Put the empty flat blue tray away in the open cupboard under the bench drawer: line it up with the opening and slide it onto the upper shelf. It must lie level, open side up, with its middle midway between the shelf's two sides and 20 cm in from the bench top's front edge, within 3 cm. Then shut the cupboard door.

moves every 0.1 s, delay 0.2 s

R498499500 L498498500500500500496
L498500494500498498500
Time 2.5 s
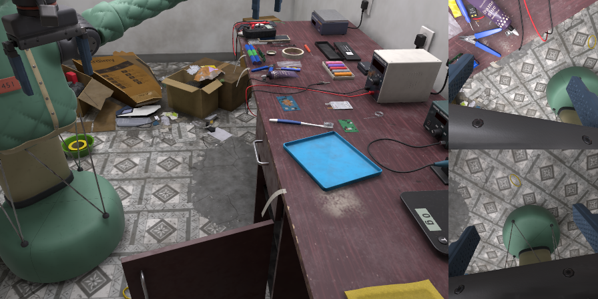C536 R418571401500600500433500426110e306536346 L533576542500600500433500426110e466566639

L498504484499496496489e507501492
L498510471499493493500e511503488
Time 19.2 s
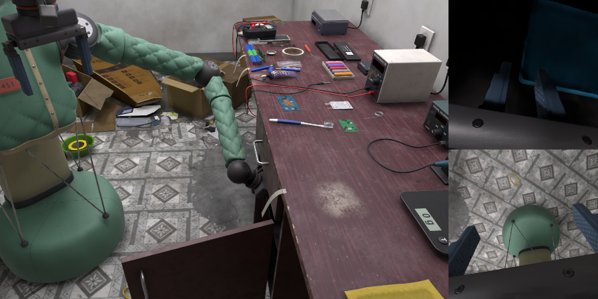C536 R418571401500600500433500426110e307536346 L553735493580560502504499400028e478654604

L463492498
L473493499
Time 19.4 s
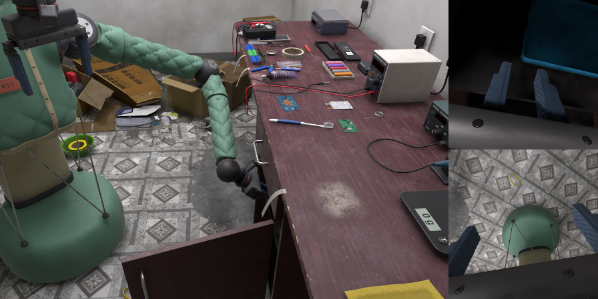C536 R418571401500600500433500426110e307536346 L543733492580560502503499400028e477653606

L485495499
L494497500
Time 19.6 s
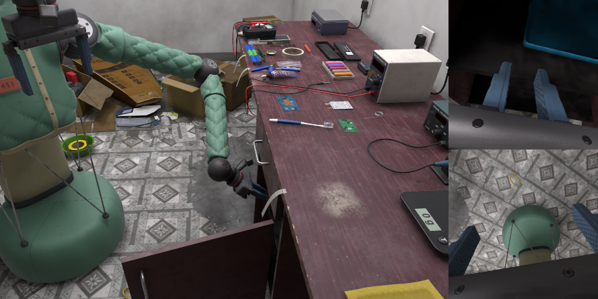C536 R418571401500600500433500426110e307536346 L536731492580560502504499400028e477653608

hold
hold
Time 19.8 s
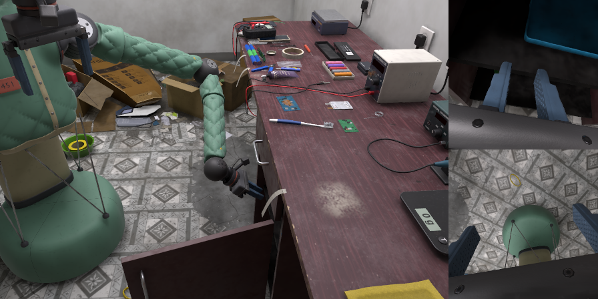C536 R418571401500600500433500426110e307536346 L534731492580560502504499400028e476653608

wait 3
L499498498
hold
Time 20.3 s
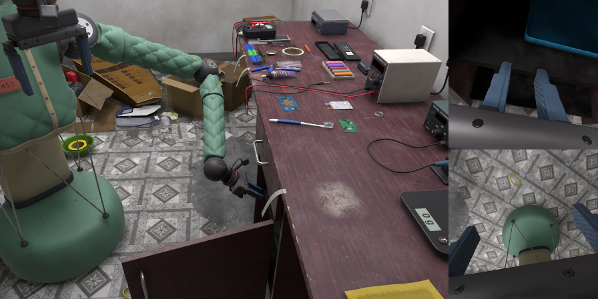C536 R418571401500600500433500426110e307536346 L534731492580560502504499400028e476653608

hold
L500498500
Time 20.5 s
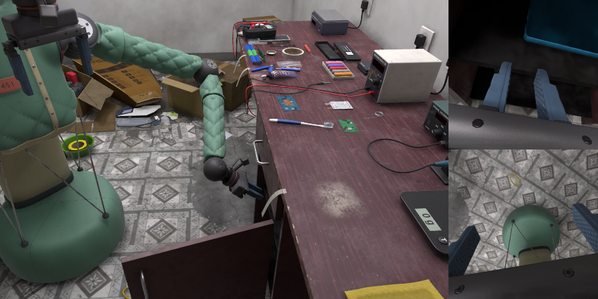C536 R418571401500600500433500426110e307536346 L533731492580560502504499400028e476653608

hold
R500501499500500500494 L497498500
R504510497 L488496502
R509521495500500499482 L478494504
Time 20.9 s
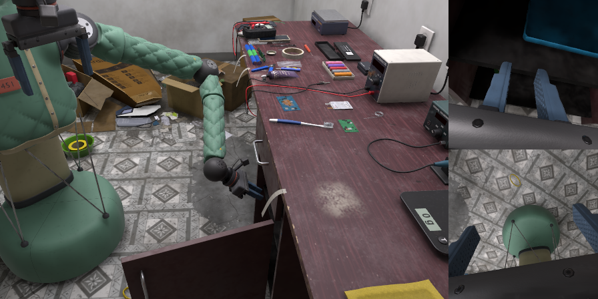C536 R418571401500600500433500426110e307536346 L533731492580560502504499400028e476654608

R515534492 L465492506
R519542490500500499488e518520495 L457491508e496499508
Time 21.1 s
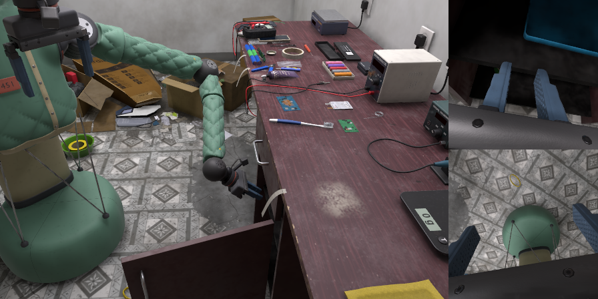C536 R419573401500600500433500426104e307537345 L532730492580560502504499400028e476654608

R522549488e521522495 L452490514e496496512
R523550488499500499487e522523496 L454488521e495493517
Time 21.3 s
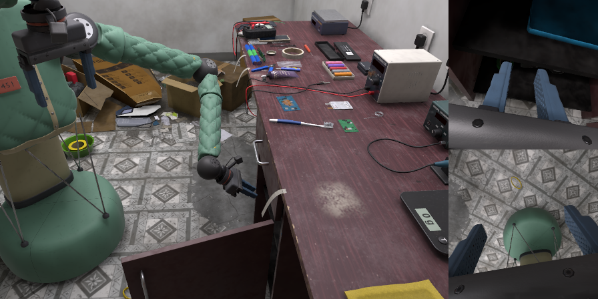C536 R422579399500600500433500426092e309540344 L526729493580560502504499400028e475654610

R523551488e523526496 L458487530e493488524
R524550487499500499487e523527496 L465486537e492481529
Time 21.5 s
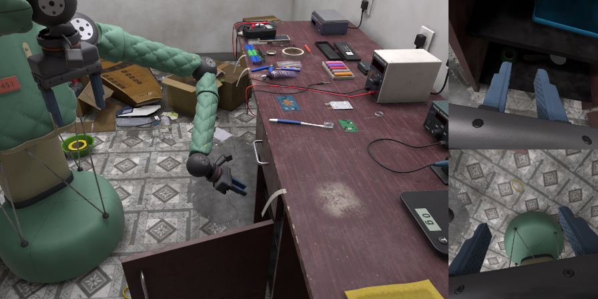C536 R427589397500600500433500426080e313544343 L516727495580560502504498400028e474652613

R524550487e524527497 L473486544e491473533
R523550487500501499488e524527498 L479486547
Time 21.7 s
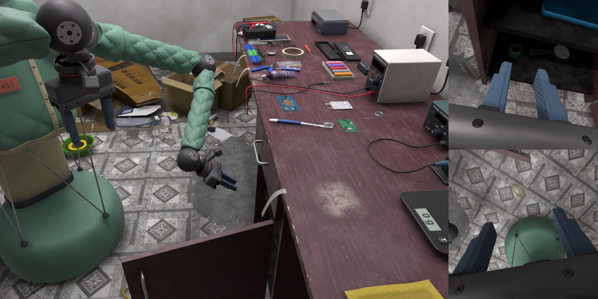C536 R432600395501600499433500426067e317549342 L507725501580560502503499400028e473650618

R523550487e523527499 L483486549
R523549487499500499487 L485487549
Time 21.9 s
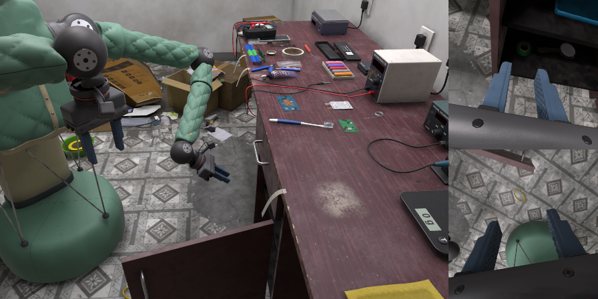C536 R437611392501600499433500426054e321554342 L501723510580560502503499400028e471644625

R523549488 L486487550
R523550488499500499488 L486487550
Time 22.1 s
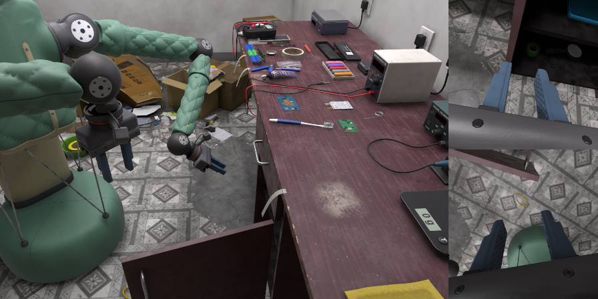C536 R442621389501600499432500426042e325559341 L498720520580560502504498400028e469636633

R523549488e523529502 L487488546
R523550488500500499491e525529504 L488489541
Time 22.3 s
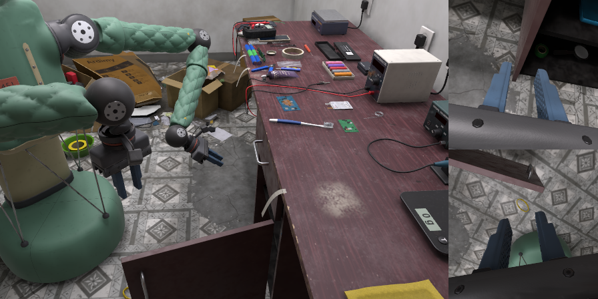C536 R447632387501600498433500426029e329564341 L495718530580560502504499400028e466627640

R522550488e524528505 L491491530
R519551490499500499494 L493494520
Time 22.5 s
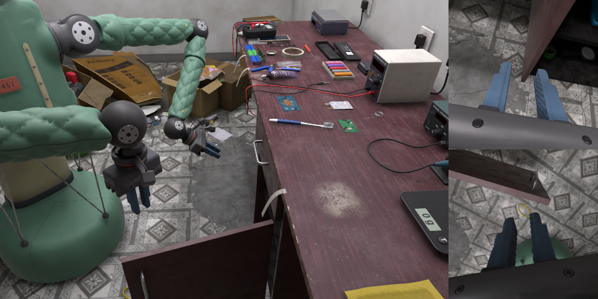C536 R452642384502600498432500426017e333570341 L492716540580560502504499400028e464618646

R515553492 L496496510
R511554496
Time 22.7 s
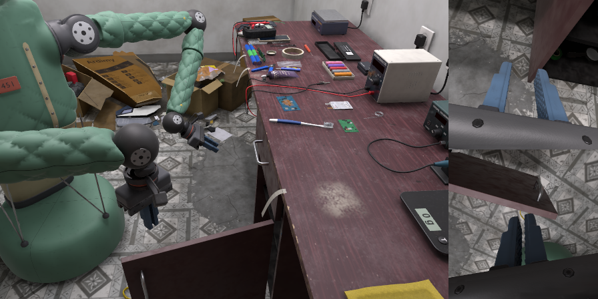C536 R457653381502600499433500426006e338575342 L490714547580560502504499400028e462611649

R505556498
R501555502500500499500e512530504
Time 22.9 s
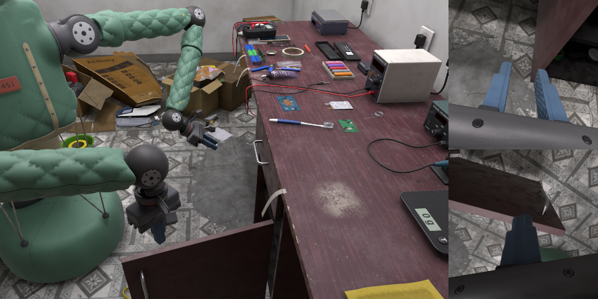C536 R460664380502600498432500426000e341581343 L490713549580560502504499400028e461608650

R497547509
R494536517
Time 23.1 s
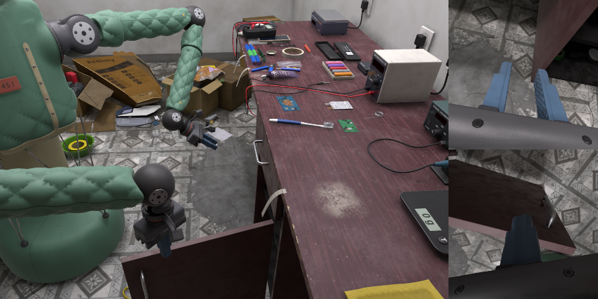C536 R462676379502600498432500426000e344588344 L490713549580560502504499400028e461608650

R491521525499499499500
R489506532499497498500
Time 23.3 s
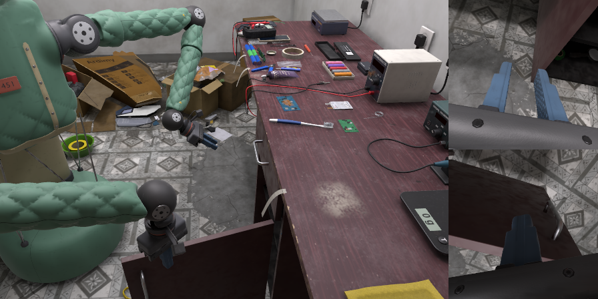C536 R462687381502600498432500426000e346593344 L490713549580560502504499400028e461608650

R487499541498495498500
R487499547498493497500
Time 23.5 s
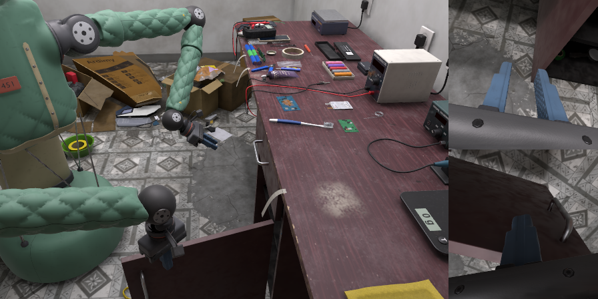C536 R460692385503600497433500426000e347595345 L490713549580560502504499400028e461608650

R489498552497492496500
R492499557497491495500e522497513
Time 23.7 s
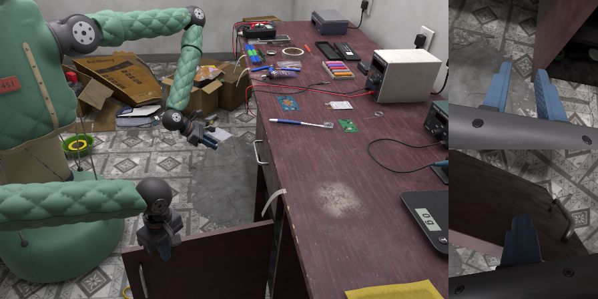C536 R458693393504600496435500424000e347595345 L490713549580560502504499400028e461608650

R496498558496491494500
R500498557496491494500
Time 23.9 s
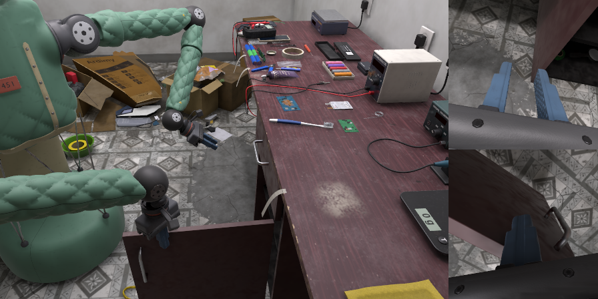C536 R456693404507600494440500420000e350594346 L490713549580560502504499400028e461608650

R505498557497491493500 L500497501
R509499558497491493500
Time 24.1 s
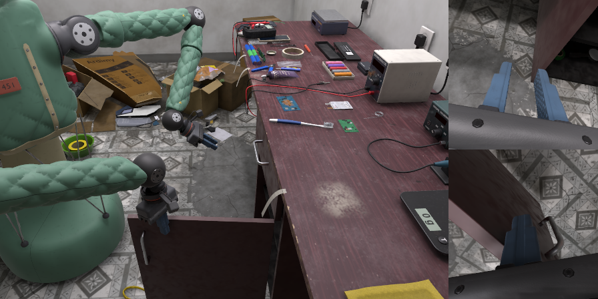C536 R455693416512599492445500416000e355593349 L490714549580560502504499400028e461609650

R514499557496492492500 L499499500
R518498555496491492500
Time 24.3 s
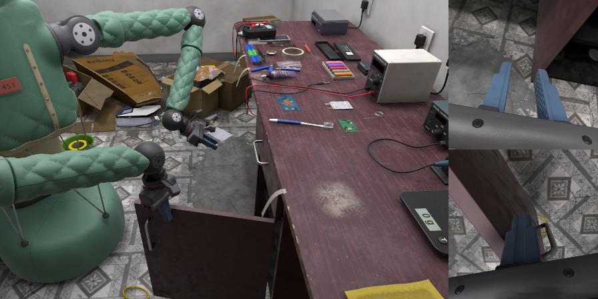C536 R456692428517598490451500413000e360593353 L490713549580560502504499400028e461608650

R522498553497491491500
R527498552497491491500
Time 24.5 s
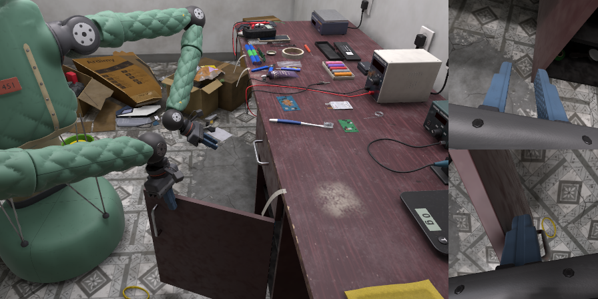C536 R459693440523597489456500410000e368593358 L490713549580560502504499400028e461608650

R531498551497491490500
R535498548497491490500
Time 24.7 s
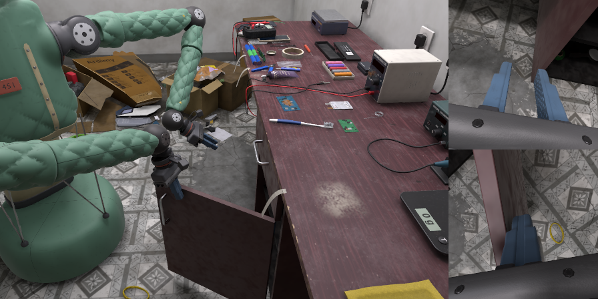C536 R464693450529595488462500408000e375594364 L490713549580560502504499400028e461609650

R538498544497491490500
R540498541498491490500
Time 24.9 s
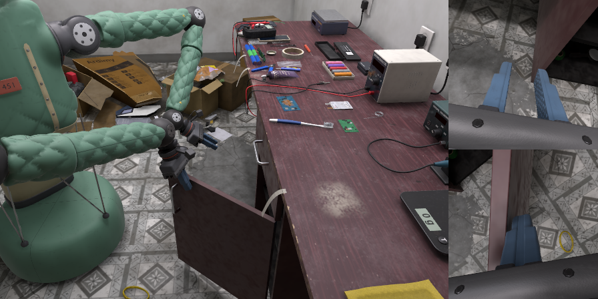C536 R470693461536592488468500405000e383596372 L490713549580560502504499400028e461609650

R541498535498491489500
R541498530498492489500
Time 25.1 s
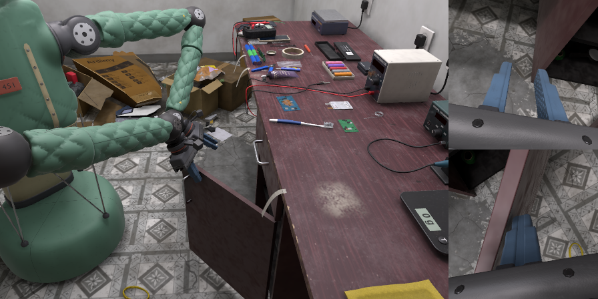C536 R478693471543590488474500403000e389597379 L490713549580560502504499400028e461609650

R541498526499492490500
R539498521499493491500
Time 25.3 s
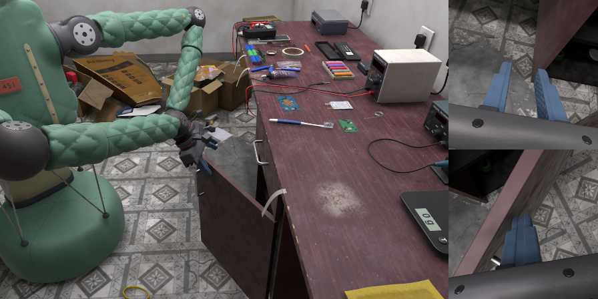C536 R487693478550586490480500402000e394599386 L490713549580560502504499400028e461609650

R537498517499493492500
R534498514500494492500
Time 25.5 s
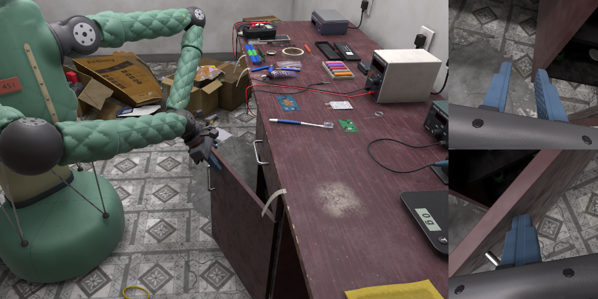C536 R495693484556582492486500401000e398600392 L490713549580560502504499400028e461609650

R531498510500495493500
R528498507500496493500
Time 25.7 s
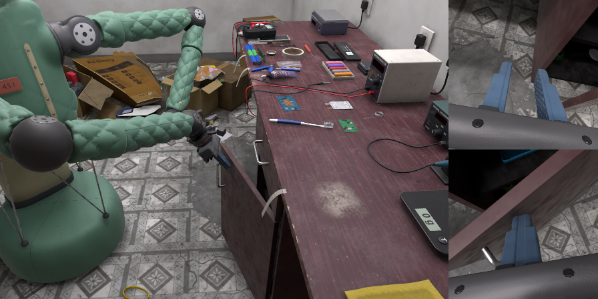C536 R503693488561579494490500400000e401602396 L490713549580560502504499400028e461609650

R524497506500496494500
R520498504500496495500
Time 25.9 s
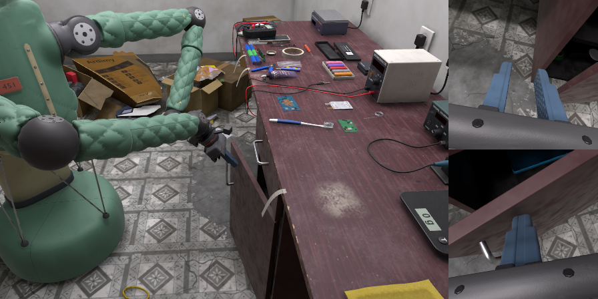C536 R510693490565576496494500400000e403603399 L490713549580560502504499400028e461609650

R518498503500497496500
R515499503500498497500
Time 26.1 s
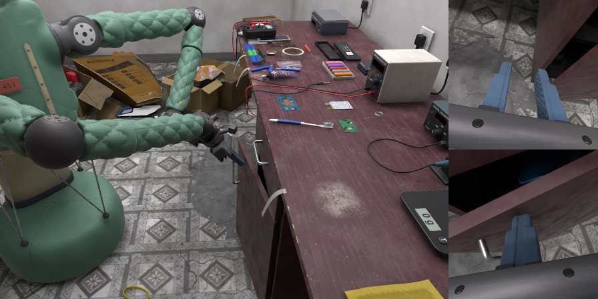C536 R515692492568573498497500400000e404605402 L490713549580560502504499400028e461609650

R514498502500498497500
R513498501500498497500
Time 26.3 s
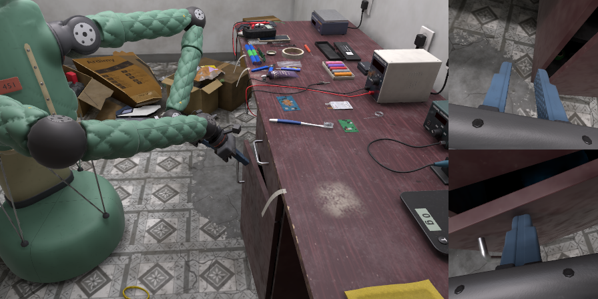C536 R520692492570571500499500400000e405606403 L490713549580560502504499400028e461609650

R511498501500498497500
R509498502500498497500
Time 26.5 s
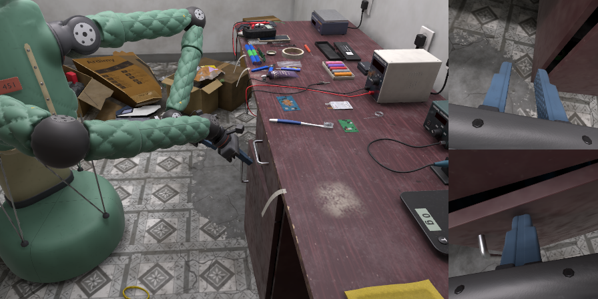C536 R523693493571570501501500400000e405607405 L490713549580560502504499400028e461609650

R505498501
hold
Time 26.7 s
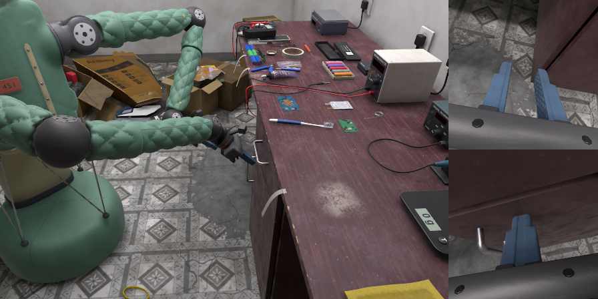C536 R525693493573569502502500400000e406607406 L490713549580560502504499400028e461609650

R499498500
hold
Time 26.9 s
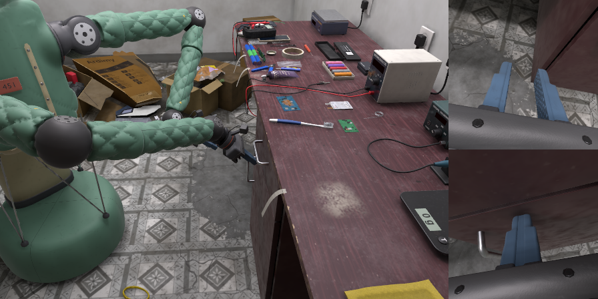C536 R527692493574568502503500400000e406608406 L490713549580560502504499400028e461609650

hold
R499498500
R498497500
R498496500
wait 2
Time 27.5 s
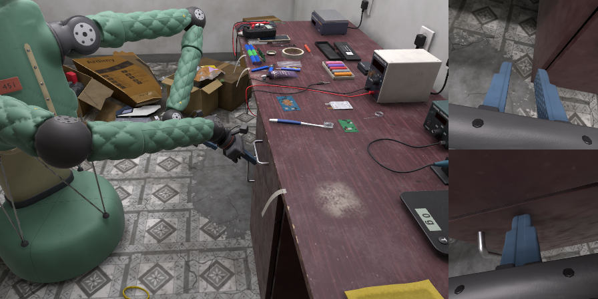C536 R527692493574568502503500400000e406608406 L490713549580560502504499400028e461609650

hold
R491496500500500500515
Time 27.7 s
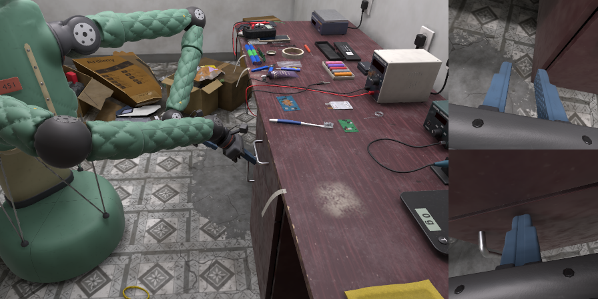C536 R527692493574568502503500400000e406608406 L490713549580560502504499400028e461609650

R481493499500500500540
R470490498500500500540
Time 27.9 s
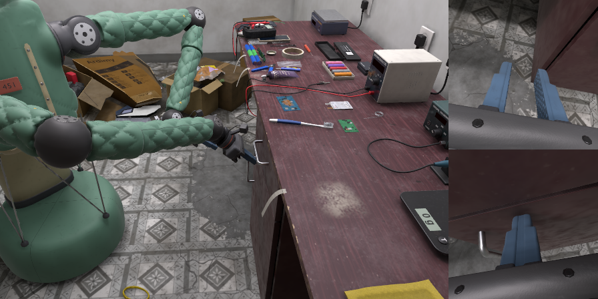C536 R526692493574568502503500400000e406608406 L490713549580560502504499400028e461609650

R463489498500500500540
R457488498500500500535
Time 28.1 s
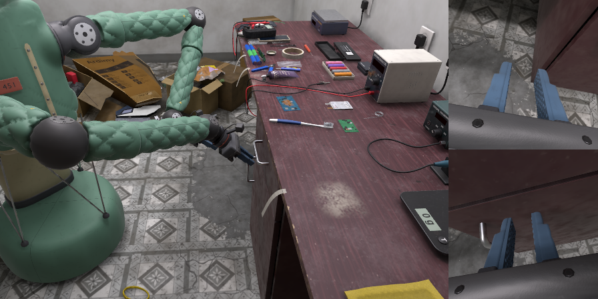C536 R522691493574568502503500400032e405607404 L490713549580560502504499400028e461609650

R456487498500500500539
R458488498
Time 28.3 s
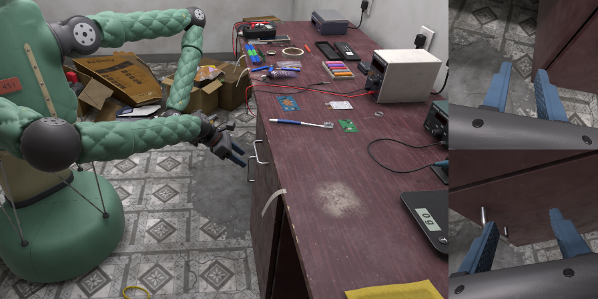C536 R514688493574568502503500400071e403605399 L490713549580560502504499400028e461609650

R464489498500500500514
R472491498
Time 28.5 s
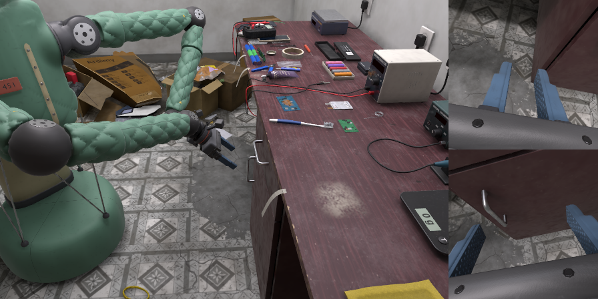C536 R505686493574567503503500400099e400603394 L490713549580560502504499400028e461609650

R481493500
R490496500
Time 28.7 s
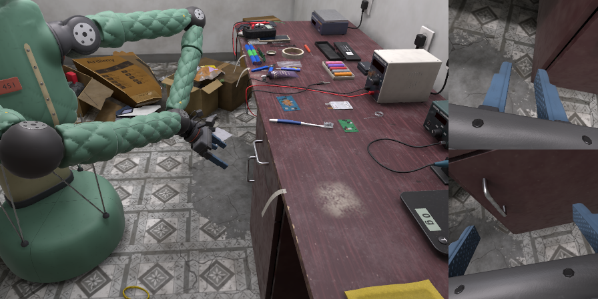C536 R498684492574567502503500400110e397602390 L490713549580560502504499400028e461609650

R496498500
hold
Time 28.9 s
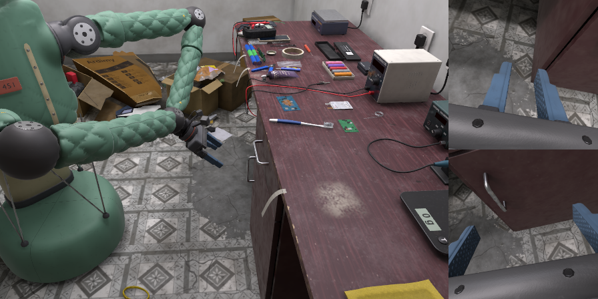C536 R494683492574567502503500400110e396601388 L490713549580560502504499400028e461609650

hold
hold
